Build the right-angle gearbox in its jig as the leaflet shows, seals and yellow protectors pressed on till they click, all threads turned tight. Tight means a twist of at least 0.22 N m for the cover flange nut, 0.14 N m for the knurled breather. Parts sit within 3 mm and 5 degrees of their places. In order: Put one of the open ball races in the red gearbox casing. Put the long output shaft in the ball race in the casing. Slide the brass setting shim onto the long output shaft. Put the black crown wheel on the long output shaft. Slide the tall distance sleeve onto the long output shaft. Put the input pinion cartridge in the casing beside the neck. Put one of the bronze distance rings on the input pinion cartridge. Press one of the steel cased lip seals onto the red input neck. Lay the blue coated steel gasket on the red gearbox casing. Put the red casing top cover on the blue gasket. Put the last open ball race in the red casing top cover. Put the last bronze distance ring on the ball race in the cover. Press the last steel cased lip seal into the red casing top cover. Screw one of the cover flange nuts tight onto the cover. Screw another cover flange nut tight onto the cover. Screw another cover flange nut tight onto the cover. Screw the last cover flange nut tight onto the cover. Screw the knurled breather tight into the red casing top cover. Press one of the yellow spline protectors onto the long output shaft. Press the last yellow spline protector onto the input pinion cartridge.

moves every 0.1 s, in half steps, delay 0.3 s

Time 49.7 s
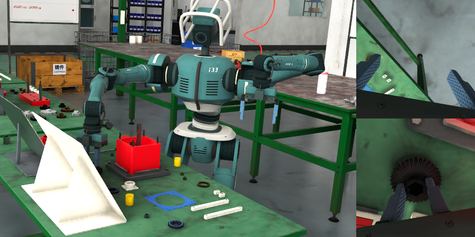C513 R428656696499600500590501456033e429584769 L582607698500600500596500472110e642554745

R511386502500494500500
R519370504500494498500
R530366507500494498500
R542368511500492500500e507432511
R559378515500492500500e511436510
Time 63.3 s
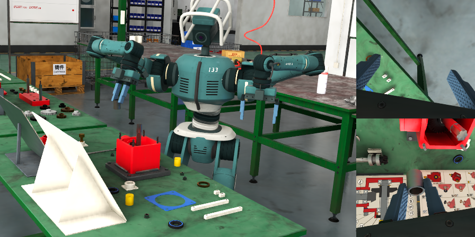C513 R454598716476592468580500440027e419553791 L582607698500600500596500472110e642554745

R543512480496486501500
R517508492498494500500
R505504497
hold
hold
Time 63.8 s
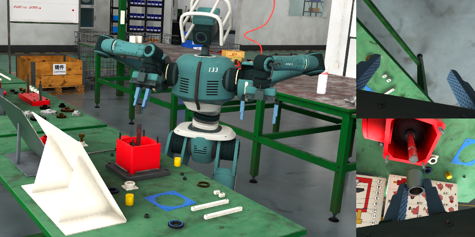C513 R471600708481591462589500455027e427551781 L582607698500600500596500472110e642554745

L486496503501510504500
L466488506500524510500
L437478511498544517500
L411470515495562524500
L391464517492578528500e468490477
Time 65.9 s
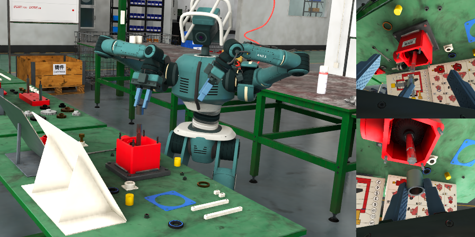C513 R471601708481591462589500455027e427552781 L527588706451587504491500400110e623553732

R500542500
R500528500
R500516502
hold
hold
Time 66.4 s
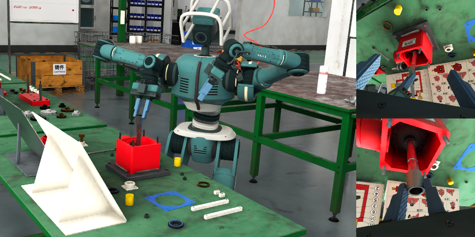C513 R470611708481590462589500455027e426556780 L527588706451587504491500400110e623553732

hold
R500510500
R500526500
R500554500
R500572500
R500582500e501530485
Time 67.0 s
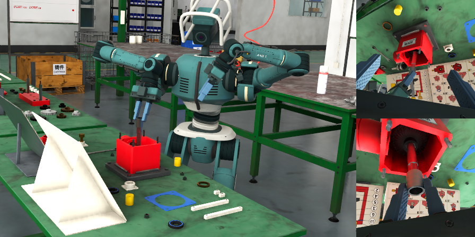C513 R470614708481590462589500455027e425557780 L527588706451587504491500400110e623553732

R500576502
R500558502500498500500
R500538502
R500516502
hold
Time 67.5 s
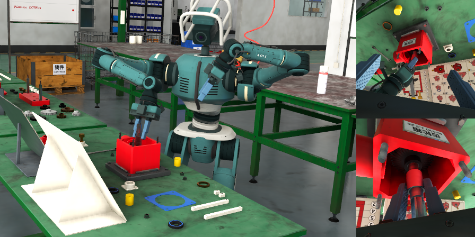C513 R470633708481590461590500455027e425565776 L527588706451587504491500400110e623553732

hold
R500502502502500500510
R500502502502500500509
hold
hold
hold
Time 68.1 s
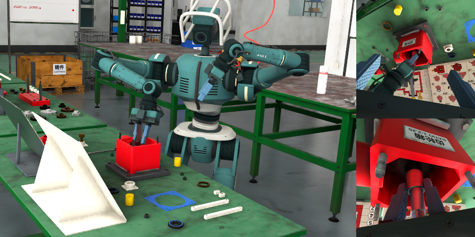C513 R470636708481590462590500456032e425567776 L527588706451587504491500400110e623553732

hold
R500484498 L516504498505492497500
R500466498 L534512494510478491500
R500434500 L563520489518460481500
R500412500500502500500 L589528487525444474500e535492525
R500404500500506498500 L611534484525428467500e542492531
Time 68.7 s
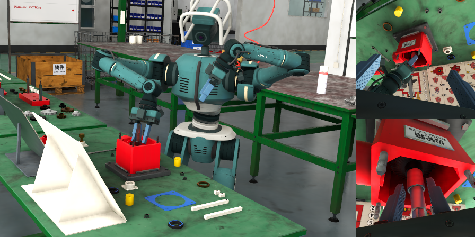C513 R470632708481591462590500456036e425565776 L530589706453588504499504400110e625553733

R498416500499514494500 L621538482525420465500e542496531
R481442508494542481500 L625540479522414464500e542500531
R461468517490574467500 L625540479519414465500e537502528
R446490525491594461500 L615536481511420467500e533504525
R440502526490602457500 L603530484505428470500e528506522
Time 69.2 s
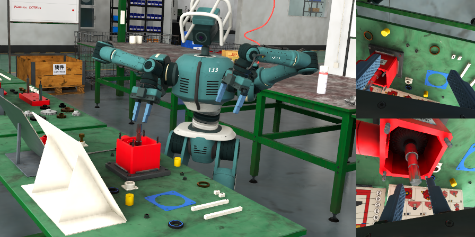C513 R470612708481591462586496448036e425558779 L555597702474597502555516418110e633552739

R439510529488608458500 L577524488503446477500e520506516
R439514529490610459500 L548514493501466485500
R441516528491608463500e474514539 L522506497500484492500
R438516527492608465500e477512540 L508502498
R441516528492610465500e478512540
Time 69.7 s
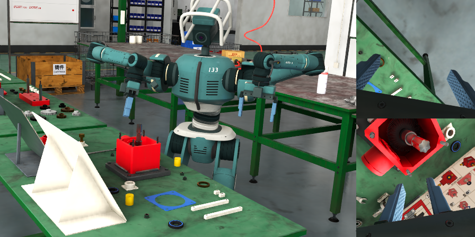C513 R454611716485594470497469405036e416561791 L582605699499600500595501470110e642554746

R441518528494612464500
R441520528495612468500
R439522529497612470500
R440524526498612472500
R440524526498612474500e489512531
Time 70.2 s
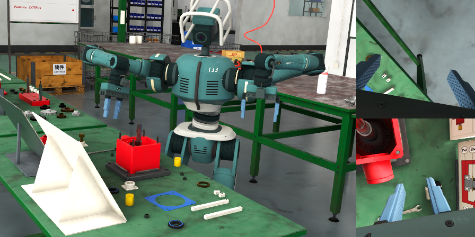C513 R438616723489597477412480457036e409565802 L583605699500600500596500472110e642554746

R443524528499612478500e490508529
R443522528499614478500e490512529
R443526528499614480500e492512527
R442526526502614481500
R442526526502616483500
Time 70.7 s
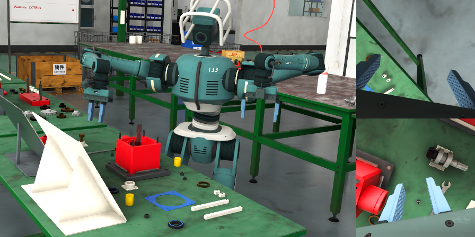C513 R422622730493599485416502555036e406569810 L583605699500600500596500472110e642554746

R443528528503616485500
R445532527503614487500
R446532525506614488500
R448534524506614490500e499506502
R452536523506610492500e499506504
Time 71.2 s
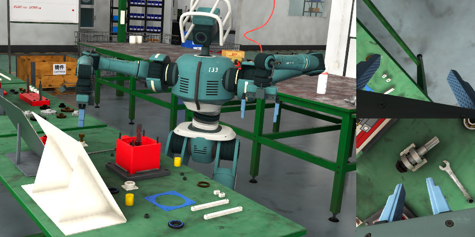C513 R408629736496600492496508600036e405572815 L583605699500600500596500472110e642554746

R465532516505586495500e500504498
R482528510503558497500
R493514504502530500500
hold
R500500500
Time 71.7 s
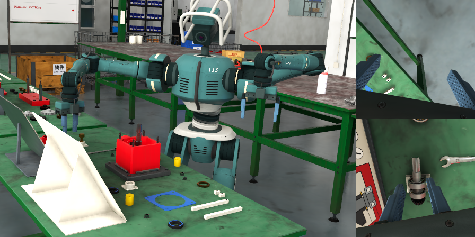C513 R397638741500600499579500561036e404575816 L583605699500600500596500472110e642554746

hold
R502502500
R502512500500500500500
R502528500500502500500
R504552499500504500500
R504570499500504500500
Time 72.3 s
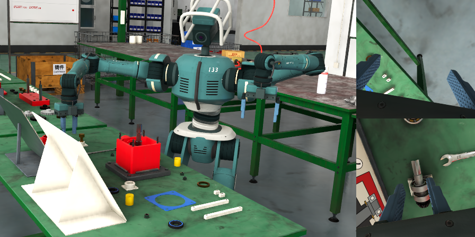C513 R397639741500600500582500557036e404575816 L583605699500600500596500472110e642554746

R504578499
R502574500500502500500
R500558500
R498540500
R500520500
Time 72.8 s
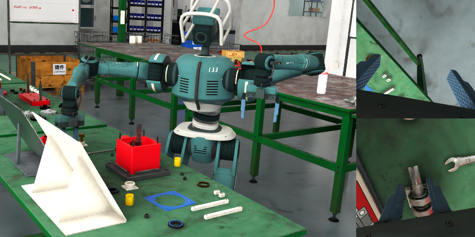C513 R397653741500600500583500555036e404579813 L583605699500600500596500472110e642554746

hold
hold
R500500500
R500500500500500500464
hold
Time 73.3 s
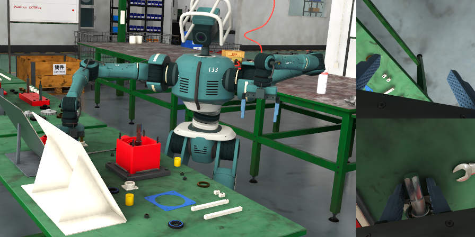C513 R397662741500600500584500555036e404582811 L583605699500600500596500472110e642554746

hold
hold
hold
hold
hold
R500488500
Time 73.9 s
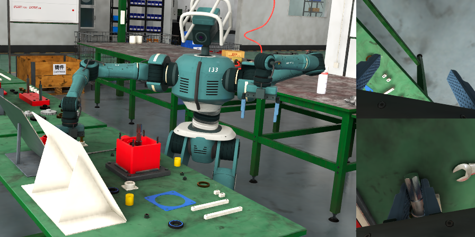C513 R397662741500600500584500555019e405582811 L583605699500600500596500472110e642554746

R500472500500498500500
R505442497498494500500
R513418495498488499500
R531396491498480499500e500464510
R550392486498474499500
R567394480498470499500
R576402480500470498500
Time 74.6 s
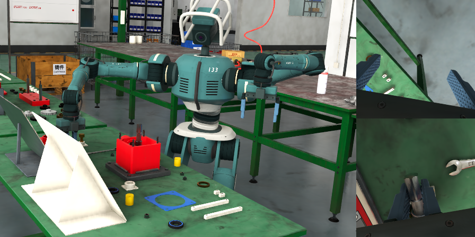C513 R399650741499600501580500560019e404577814 L583605699500600500596500472110e642554746

R581406479500472498500
R583410477500472498500
R579422479500474498500
R572434481500476498500
R552452486498482499500
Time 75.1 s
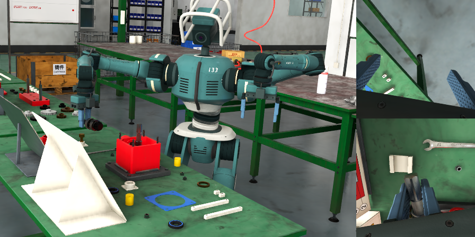C513 R417625737499600500562500579019e406568810 L583605698500600500596500472110e642554746

R535468490498490499500
R518482496500496498500
hold
hold
hold
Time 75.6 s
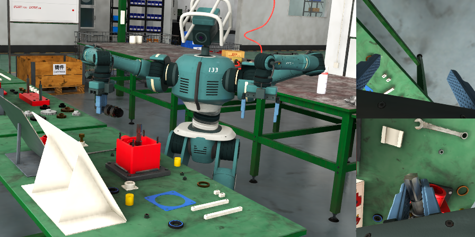C513 R431612733499600500548500588019e409564804 L583605699500600500596500472110e642554746

R500498500497500497500 B501501497
B502503486
B503507471
B505510456
B507513443
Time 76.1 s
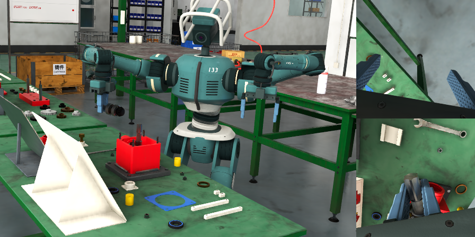C513 R431612734500600500549500587019e409564806 L582605697500600500596500470110e641554744

B508515434
B509516428
B509516427
B509516427
B508516432
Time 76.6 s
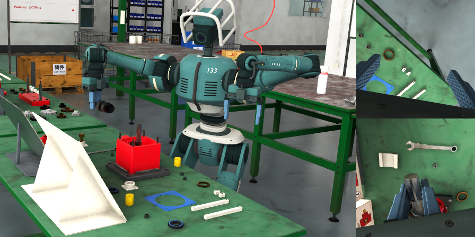C513 R420612753500600500566500575019e413564828 L560605686500600500587500451110e628554719

B507514440
B506511452
B504507464
B502504480
hold
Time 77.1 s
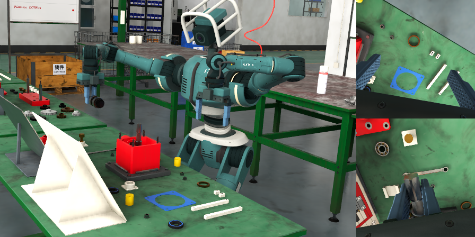C513 R412612776500600500582500558019e424564850 L533605678500600500574500432110e607554694

hold
hold
hold
R507506494 L490498509500512502500
R518520488 L475494518501528504500
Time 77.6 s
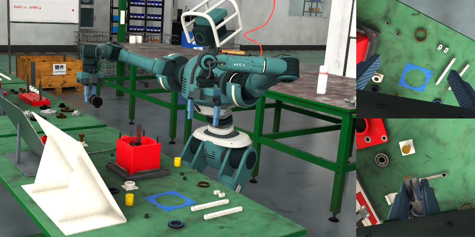C513 R412612780500600500584500555019e425564854 L529605678500600500571500430110e603554691

R531540476 L452490532502550508500
R541558466 L434486544501570512500
R552572457 L419484556499588515500e446484496
R559580451 L412482562498596517500e438482498
R563582446 L413482559496592517500e438488498
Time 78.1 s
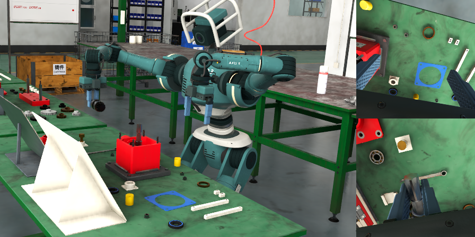C513 R417620775500600500584500555019e424566850 L519604684495600502543504410110e597553690

R563580446 L423484551495580515500e444496499
R560570447 L445488537497560513500e457498500
R551556453 L465492525498538509500
R537534463 L484496512497518505500
R525516474498498499500 L495498505499506502500
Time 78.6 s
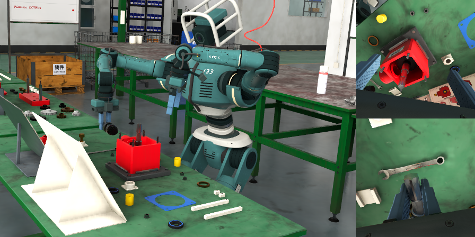C513 R433642762500600500584500555019e423571835 L498600697486599506469502405110e582550690

R511504485
R505498495 L502500500
hold
hold
hold
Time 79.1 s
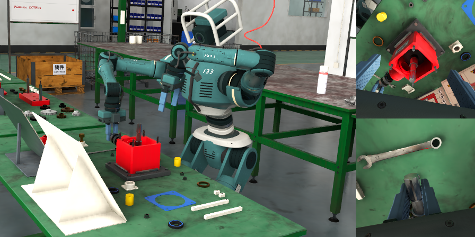C513 R439648756500600500583500555019e423574827 L496599699484598507461500408110e580550690

hold
R503496493493500496500
R507498486488500493500
R511498485486500491500
R509498486488500491500
hold
R501496496495500497500
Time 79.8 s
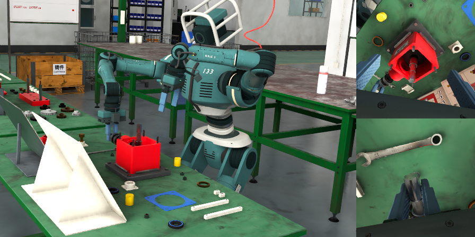C513 R440648755503600495583500555019e423575829 L496599699484598507462500408110e581550690

R502496500
hold
R501496498
R507496488
R515498478
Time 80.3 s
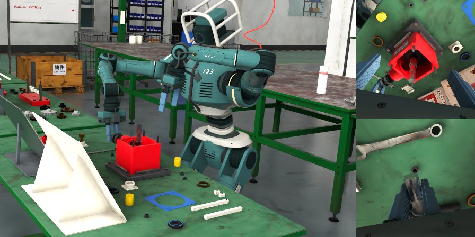C513 R441648753506599491583500556019e423576830 L496599699484598507462500408110e581550690

R521498468
R524496464
R521494468
R515496478
R509496488
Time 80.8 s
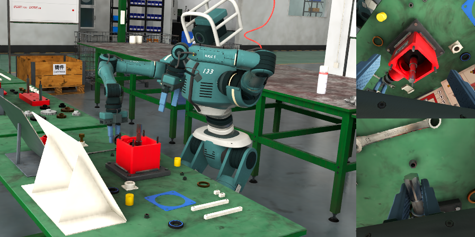C513 R444648748506599491583500555019e424576823 L496599699484598507462500408110e581550690

hold
hold
hold
R507494488
R515494476e508494473
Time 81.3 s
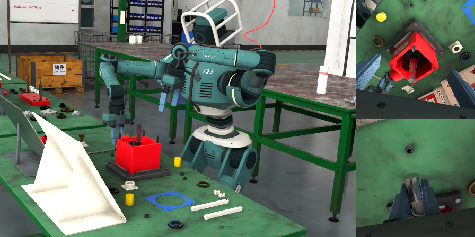C513 R447648744506599491583500555019e425576820 L496599699484598507462500408110e581550690

R526496461
R530496454
R529496456
R521498468
R509498486
R505500495
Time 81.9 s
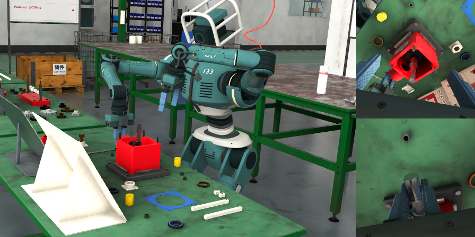C513 R452648736506599491583500555019e428576810 L496599699484598507462500408110e581550690

hold
hold
R501500498498500500515
R500500500
hold
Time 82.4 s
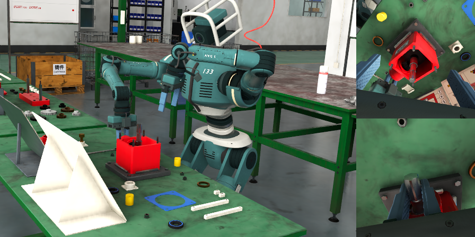C513 R453648734506599491583500555019e429576809 L496599699484598507462500408110e580550690

hold
hold
hold
hold
hold
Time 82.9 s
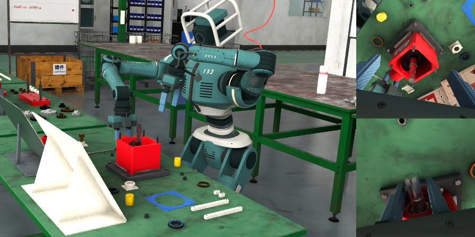C513 R453648734506599490583500555034e429576809 L496599699484598507462500408110e581550690

R500484502502500500524 L511502493501488498500
R500468502 L527504483503472495500
R500452500500498500500 L550508468504450491500
R499446504500494500500 L568514455505430486500e552500502
R495448524500472500500 L582516446504414483500
R497456548500450498500 L591518442504406483500
